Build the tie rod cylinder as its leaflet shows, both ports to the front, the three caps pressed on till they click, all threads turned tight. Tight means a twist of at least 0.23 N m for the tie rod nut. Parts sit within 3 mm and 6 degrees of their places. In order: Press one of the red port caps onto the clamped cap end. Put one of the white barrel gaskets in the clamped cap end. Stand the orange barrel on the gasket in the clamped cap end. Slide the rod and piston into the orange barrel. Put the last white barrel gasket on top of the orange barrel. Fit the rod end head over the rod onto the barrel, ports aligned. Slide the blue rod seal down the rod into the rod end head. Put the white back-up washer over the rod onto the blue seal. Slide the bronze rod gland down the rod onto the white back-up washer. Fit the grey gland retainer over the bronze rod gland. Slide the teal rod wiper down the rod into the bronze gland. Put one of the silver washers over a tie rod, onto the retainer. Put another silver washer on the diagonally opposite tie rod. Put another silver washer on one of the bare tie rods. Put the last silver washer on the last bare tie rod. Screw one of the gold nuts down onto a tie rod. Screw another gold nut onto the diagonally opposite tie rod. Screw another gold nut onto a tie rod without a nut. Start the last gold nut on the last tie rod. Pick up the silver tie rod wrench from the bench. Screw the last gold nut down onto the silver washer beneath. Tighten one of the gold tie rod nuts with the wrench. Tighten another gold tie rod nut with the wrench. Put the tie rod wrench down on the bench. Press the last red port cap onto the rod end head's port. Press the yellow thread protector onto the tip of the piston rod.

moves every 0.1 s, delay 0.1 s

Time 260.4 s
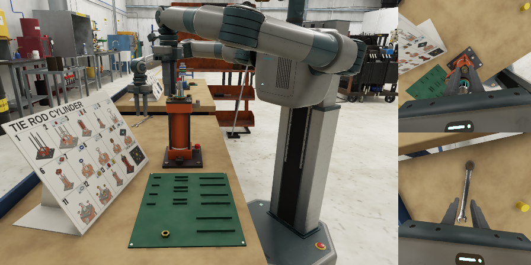C519 R420595606500600500595500470034e485504656 L472540495500600500546500589031e526484431

L503445484500490500500
L504454468500480500500
L505469451500470500500
L506490437500461500500
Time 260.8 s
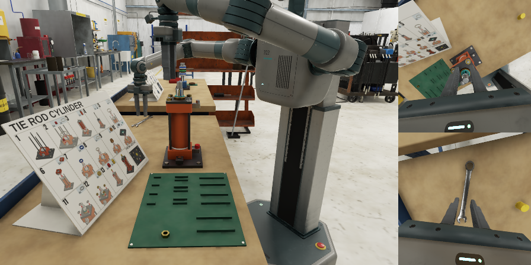C519 R420595606500600500595500470034e485504656 L473527490500600500535500594031e529477430

L506507431500458500500
L506521432500458500500
L506530436500460500500e524514460
L506535440500462500500
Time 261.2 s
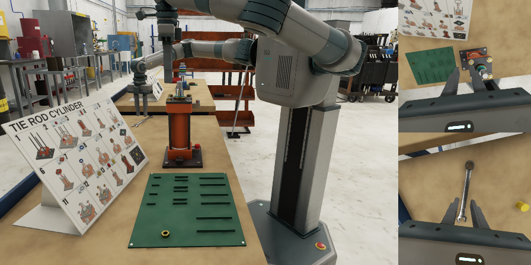C519 R420595606500600500595500470034e485504656 L474530467500600500486500599031e539478413

L506537442500463500500
L506538443500464500500
L505538443500465500500
L505538443500465500500
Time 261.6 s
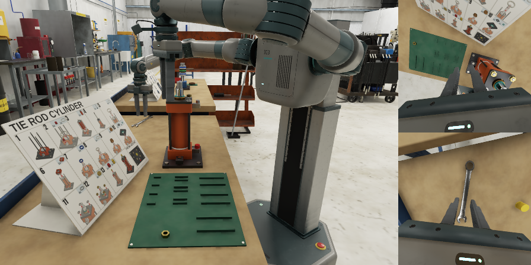C519 R420595606500600500595500470034e485504656 L475542449500600500448500586031e546484402

L505538444500465500500
L506538444500465500500
L505538444500465500500
L506538443499465500500
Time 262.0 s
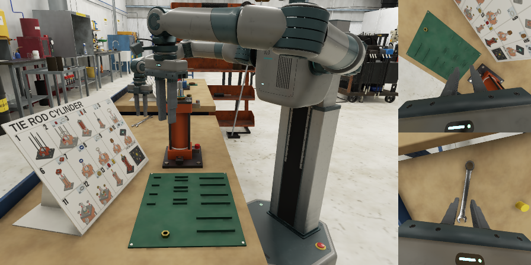C519 R420595606500600500595500470034e485504656 L476554431500600501420500560031e553492394

L505538444499465500500
L505538444499465501500
L505538444500465501500
L505538444500466501500
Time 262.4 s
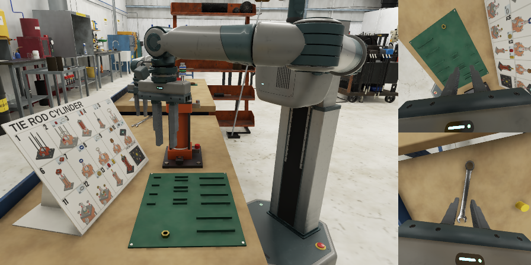C519 R420595606500600500595500470034e485504656 L477565416500600500405500530031e558497390

L506538443500466500500
L506538444500465500500e509520493
L506538443499465500500e507518495
L505538444499465501500
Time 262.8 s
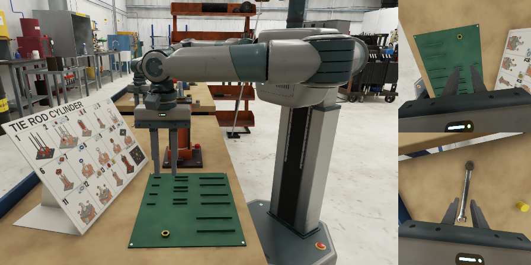C519 R420595606500600500595500470034e485504656 L478577398500600501400501493031e562503386

L505537444499466501500
L505535448499468501500
L504531454499471501500
L504521469499480500500
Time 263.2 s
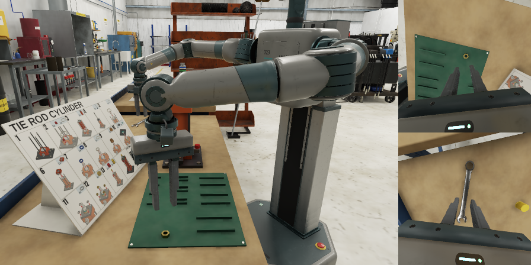C519 R420595606500600500595500470034e485504656 L479589381500600501410500457031e564509385

L503511483
hold
hold
hold
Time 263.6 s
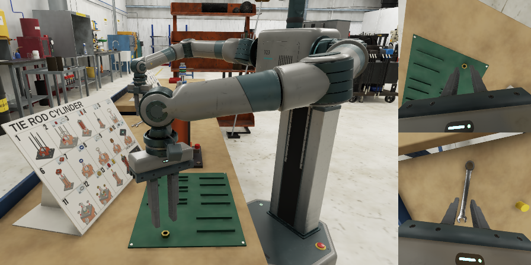C519 R420595606500600500595500470034e485504656 L480593375500600500416500446031e564512386

hold
L501512499500497501500
L501523500500494501500
L501528500500494500500
L501524500500496500500
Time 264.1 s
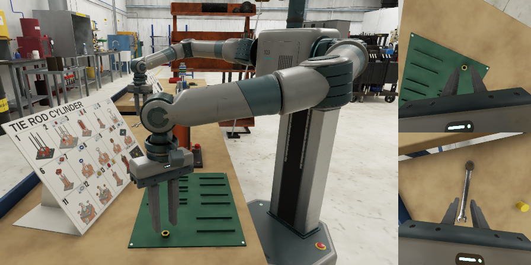C519 R420595606500600500595500470034e485504656 L480598375500600500418500442031e563515386

L501516500
hold
hold
hold
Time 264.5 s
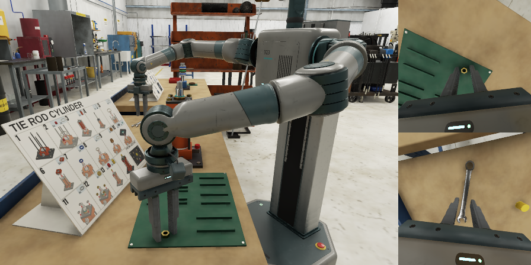C519 R420595606500600500595500470034e485504656 L480603375500600500420500441031e563518387

L501499500500500501469
hold
hold
hold
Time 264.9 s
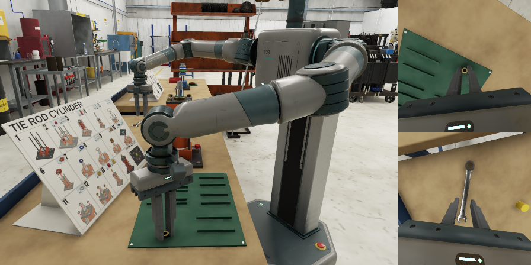C519 R420595606500600500595500470034e485504656 L480603375500600500419500441016e563518386

hold
hold
L502483506500495500500
L503466515500489500500
L504453532500477500500
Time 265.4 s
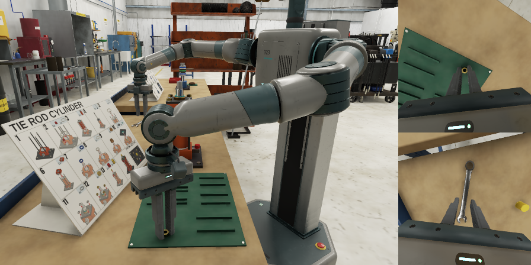C519 R420595606500600500595500470034e485504656 L480599377499600500422499437016e564516386

L507449549501466500500
L508450562501457500500
L509452569501451500500
L509453572501449499500e494472504
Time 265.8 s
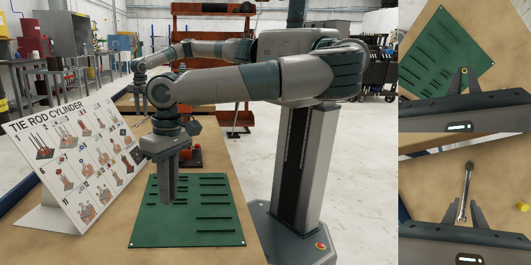C519 R420595606500600500595500470034e485504656 L481584393499600499453499412016e566507384

L509453573501448499500e491470507
L510453574501447499500
L510453575501446500500
L510452577501445500500
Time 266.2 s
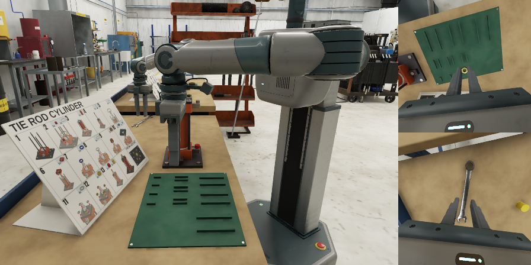C519 R420595606500600500595500470034e485504656 L484569416499600499508499400016e564497386

L510451577501445500500
L509451578501445500500
L510452577501445500500e473462529
L509452578501444500500e472459533
